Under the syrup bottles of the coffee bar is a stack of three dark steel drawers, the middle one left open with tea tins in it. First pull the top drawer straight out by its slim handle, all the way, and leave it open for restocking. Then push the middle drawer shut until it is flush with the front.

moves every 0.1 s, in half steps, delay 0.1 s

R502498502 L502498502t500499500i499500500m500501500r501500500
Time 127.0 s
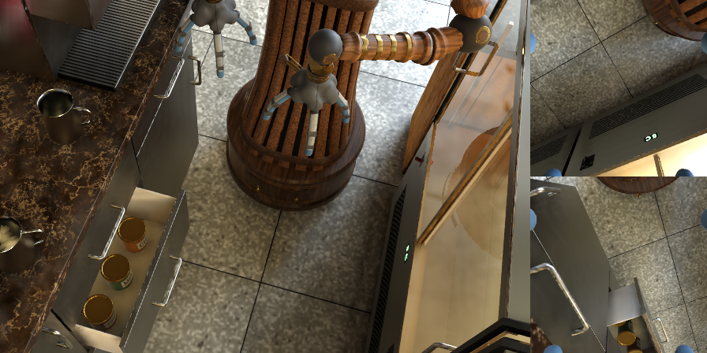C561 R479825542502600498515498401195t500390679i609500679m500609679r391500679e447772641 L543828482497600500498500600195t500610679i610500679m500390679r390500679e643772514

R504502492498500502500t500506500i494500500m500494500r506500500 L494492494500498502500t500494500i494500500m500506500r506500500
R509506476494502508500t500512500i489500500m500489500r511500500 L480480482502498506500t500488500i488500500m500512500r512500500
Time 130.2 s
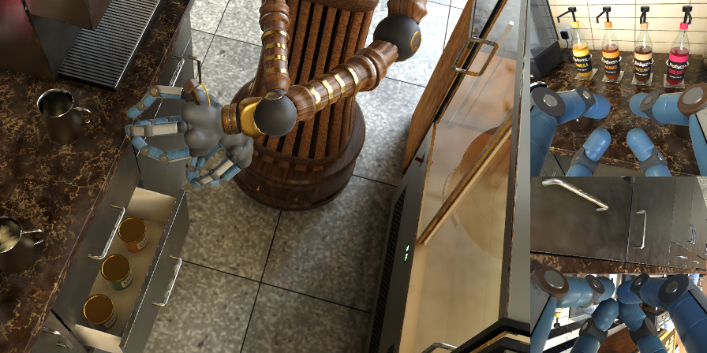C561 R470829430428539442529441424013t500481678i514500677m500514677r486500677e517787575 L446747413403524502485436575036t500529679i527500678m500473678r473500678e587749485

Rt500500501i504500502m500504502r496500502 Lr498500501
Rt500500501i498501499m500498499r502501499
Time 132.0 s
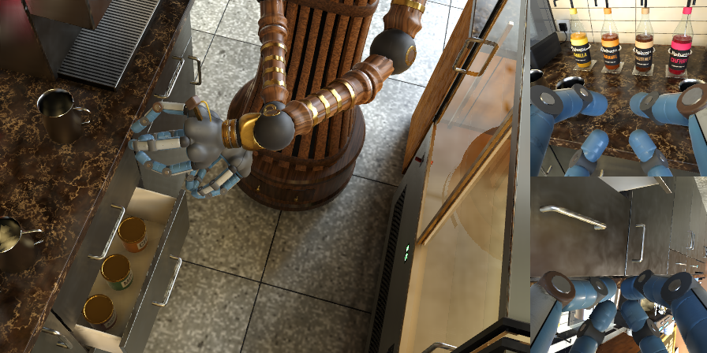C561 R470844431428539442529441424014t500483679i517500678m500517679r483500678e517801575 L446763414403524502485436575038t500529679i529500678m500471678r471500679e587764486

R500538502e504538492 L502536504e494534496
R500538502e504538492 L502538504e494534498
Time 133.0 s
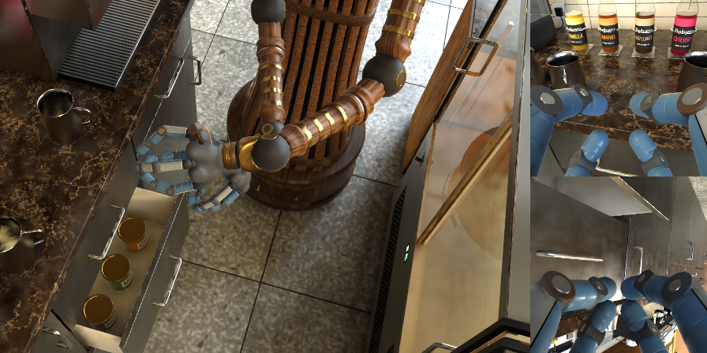C561 R470866431428539442529441424014t500483679i517500678m500517679r483500678e517823575 L446785414403524501485436575038t500529679i529500678m500471678r471500679e587786485

R500540504e504538494 L502540504e494536498
R500538504e504538494 L500538504e494534496
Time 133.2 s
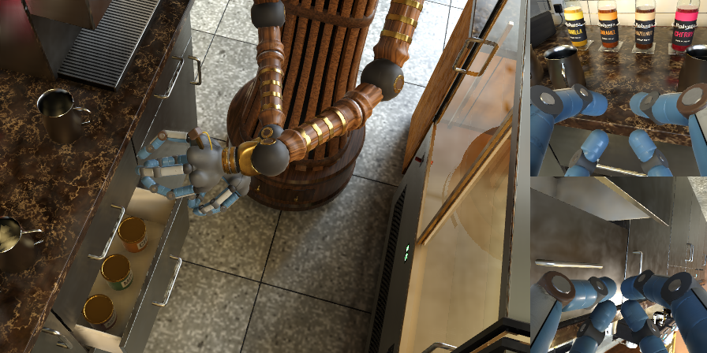C561 R470870431428539442529441424014t500483679i517500678m500517679r483500678e517825575 L446788414403524502485436575038t500529679i529500678m500471678r471500679e587788486

R500536502e504538494 L500536504e494532496
R502536502e504538494 L502536502e494534496
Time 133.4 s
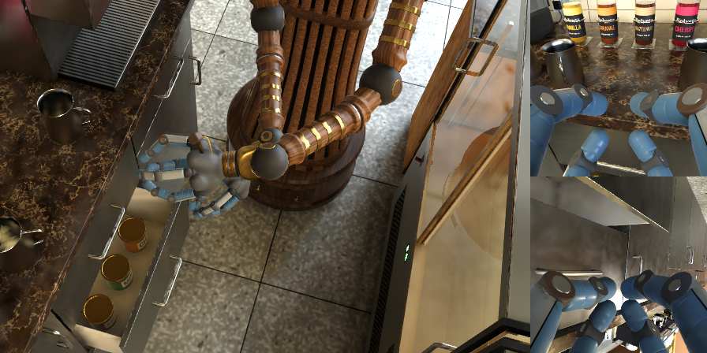C561 R470874431428539442529441424014t500483679i517500678m500517679r483500678e517830575 L446793414403524502485436575038t500529679i529500678m500471678r471500679e587792486

R502536502e504538494 L502536502e494534496
R500536502e504538494 L500536504e494534496
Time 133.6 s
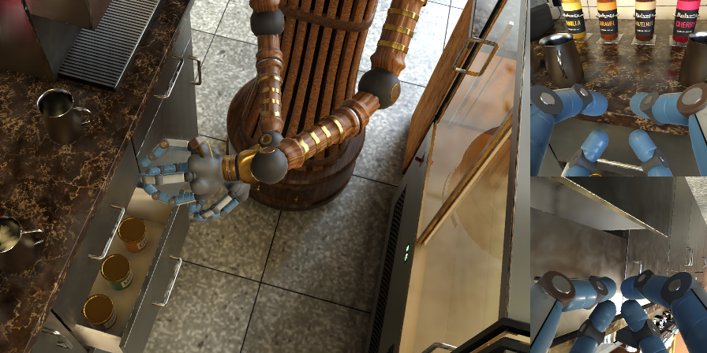C561 R470879431428539442529441424014t500483679i517500678m500517679r483500678e517834575 L446797414403524502485436575038t500529679i529500678m500471678r471500679e587797485

R500538502e504538494 L500538502e494534498
R500536502e504538494 L500536502e494534496
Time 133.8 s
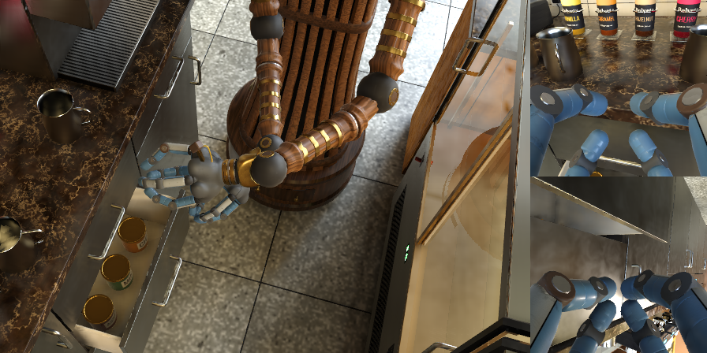C561 R470883431428539442529441424014t500483679i517500678m500517679r483500678e517839575 L446801414403524502485436575038t500529679i529500678m500471678r471500679e587801485

R500528502e504538496 L500528504e496532494
R500518502e504530496 L502516504e496522494
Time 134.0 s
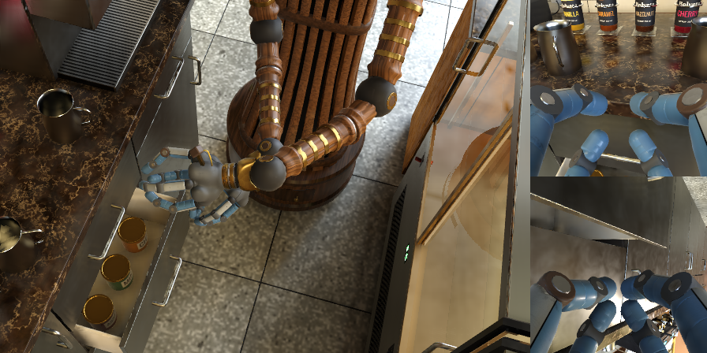C561 R470887431428539442529441424014t500483679i517500678m500517679r483500678e517843575 L446805414403524502485436575038t500529679i529500678m500471678r471500679e587805485

R500508502e504514494 L502506502e496508496
R500500502
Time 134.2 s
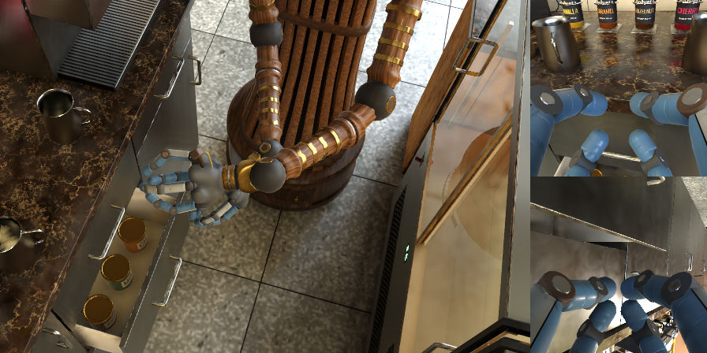C561 R470889431428539442529441424014t500483679i517500678m500517679r483500678e517847575 L446807414403524502485436575038t500529679i529500678m500471678r471500679e588809485

hold
hold
hold
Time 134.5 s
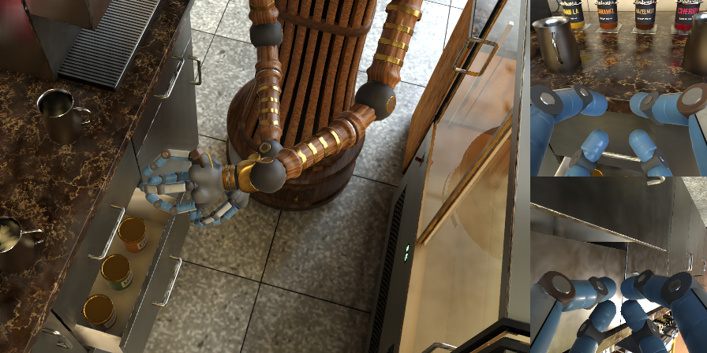C561 R470889431428539442529441424014t500483679i517500678m500517679r483500678e517847575 L446807414403524501485436575038t500529679i529500678m500471678r471500679e588809485

R500502502 L500502504
R500508502e504508494 L500508504e494506498
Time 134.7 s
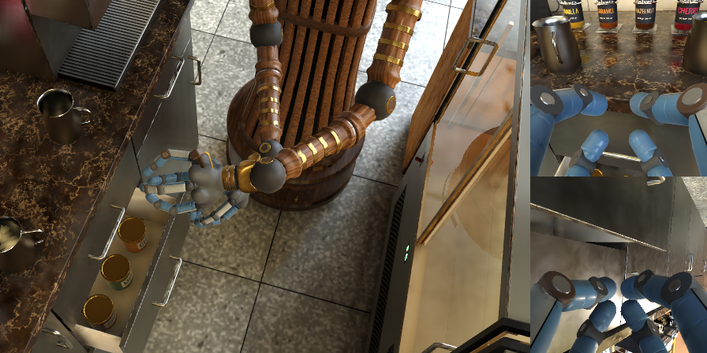C561 R470889431428539442529441424014t500483679i517500678m500517679r483500678e517847575 L446807414403524501485436575038t500529679i529500678m500471678r471500679e587809485

R502518502e504518494 L500518502e494516498
R502528502e504528494 L502528502e494524498
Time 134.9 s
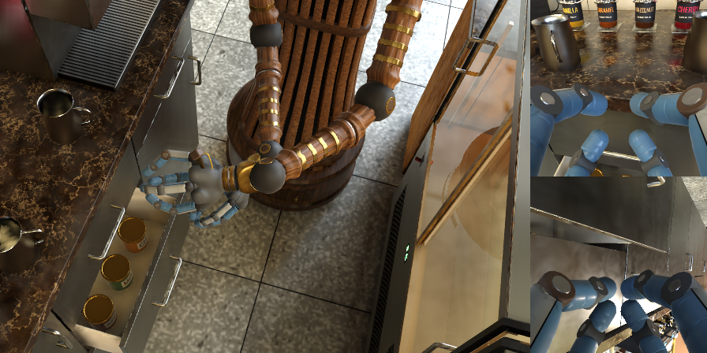C561 R470890431428539442529441424014t500483679i517500678m500517679r483500678e517848575 L446809414403524502485436575038t500529679i529500678m500471678r471500679e587810485

R500536502e504534494 L502534502e496532498
R500542502e504538494 L500544504e496538498
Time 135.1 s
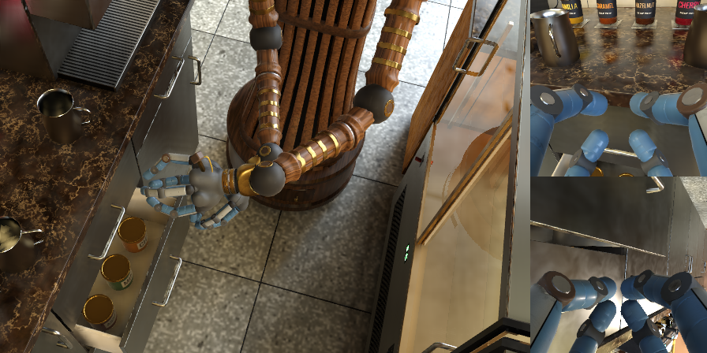C561 R470894431428539442529441424014t500483679i517500678m500517679r483500678e517851575 L446812414403524502485436575038t500529679i529500678m500471678r471500679e587813485

R500550502e502538492 L500550504e494540500
R500544502e502538494 L502544502e494538500
